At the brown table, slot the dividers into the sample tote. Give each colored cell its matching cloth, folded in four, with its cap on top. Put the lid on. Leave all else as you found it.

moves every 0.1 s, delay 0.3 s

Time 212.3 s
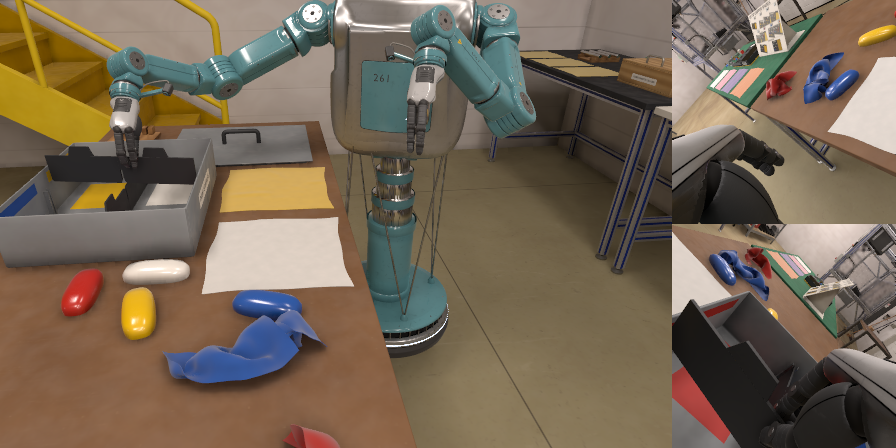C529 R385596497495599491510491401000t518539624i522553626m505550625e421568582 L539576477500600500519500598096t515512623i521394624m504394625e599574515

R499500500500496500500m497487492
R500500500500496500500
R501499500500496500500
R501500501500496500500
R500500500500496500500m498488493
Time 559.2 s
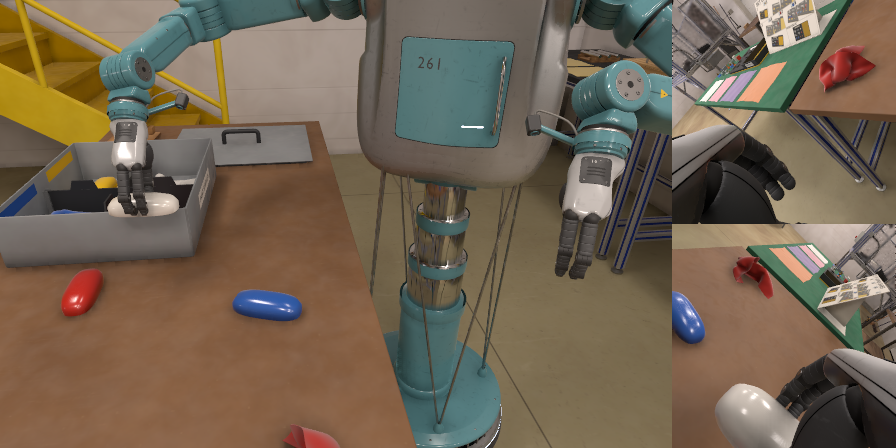C529 R414590438499600504508504400043t515516624i521574625m504575625e430523524 L575586381500600500536500593034t515478624i521429625m504429625e656548417

R490498544500501500500
R490498544500502500500
R490499544
R490499544
R490498544500501500500
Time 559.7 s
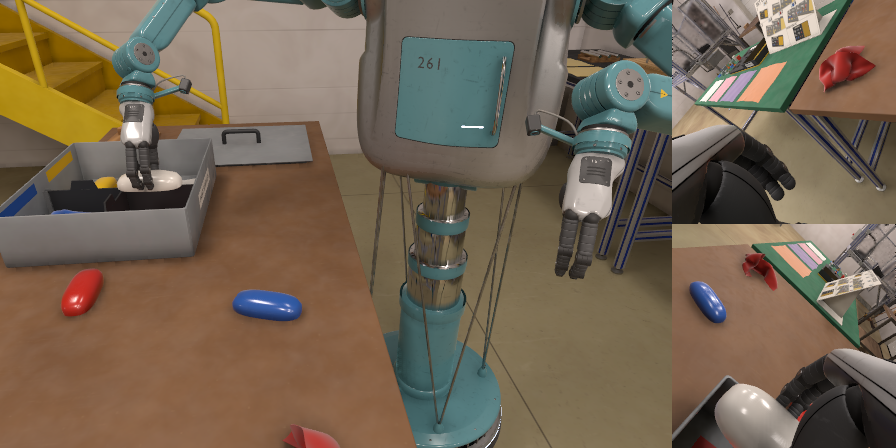C529 R410589460500600504506504400043t515516624i521574625m504575625e432504535 L575586381500600500536500593034t515478624i521429625m504429625e656548417

R490498544e513496525
R491499544500501500500e514502527
R491500544500502499500e514508527
R491502545501502499500e515509526
R491503544501502500500e516513526
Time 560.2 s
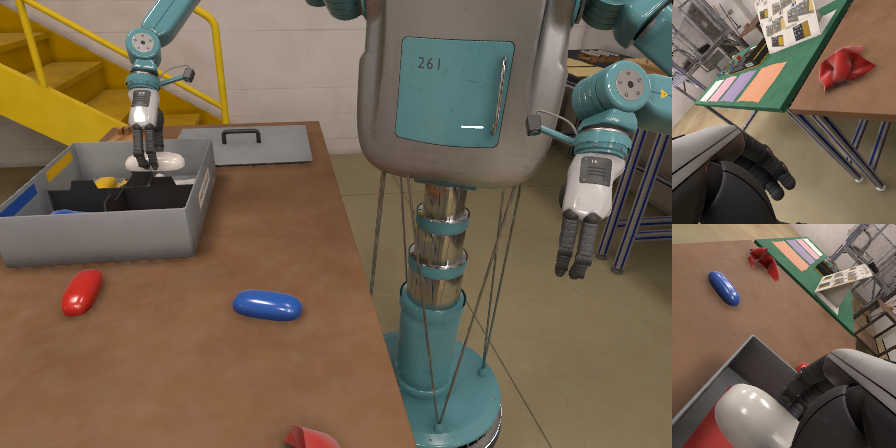C529 R405588483500600504504504400043t515516624i521574625m504575625e438495545 L576586381500600500536500593034t515478624i521429625m504429625e656548417

R492503544501502500500e516514524
R492503544500502500500e515511520
R492503544500502500500e515512518
R492503543501503500500e514512516
R492507539e510513511
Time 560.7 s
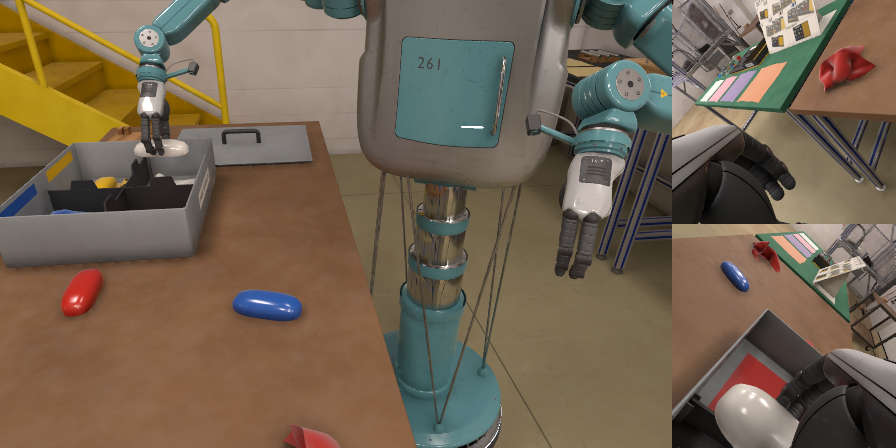C529 R400589507500600504500504400043t515516624i521574625m504575625e446501559 L575586381500600500536500593034t515478624i521429625m504429625e656548417

R494513532500502500500e506517507
R496523519500501500500e500521501
R498530508e499522498
R499530502e497522496
R500527500e497521495 Le500502500
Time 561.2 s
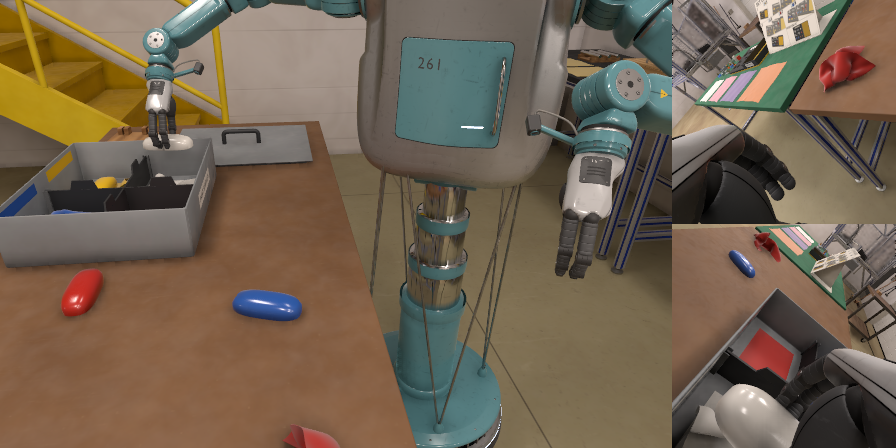C529 R397594526501600504496504400043t515516624i521574625m504575625e452508566 L576586381500600500536500593034t515478624i521429625m504429625e656549417

R500523500e499520496
R500519500e501517497
R500514500e501516498
R500510500
hold
